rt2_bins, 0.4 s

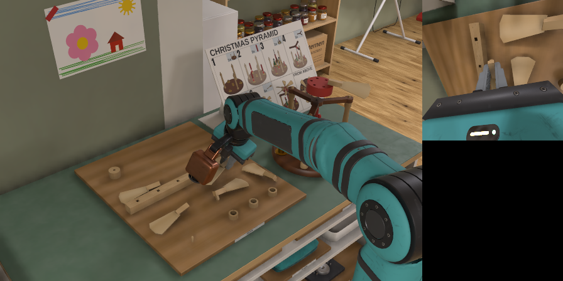R 527 -346 58, 32 -22 -92, -92 13 -36, 12. Camera -6 620 848, 43 -72 -55, -86 -52 0

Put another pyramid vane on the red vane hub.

0 128 128 129 128 128 128 255
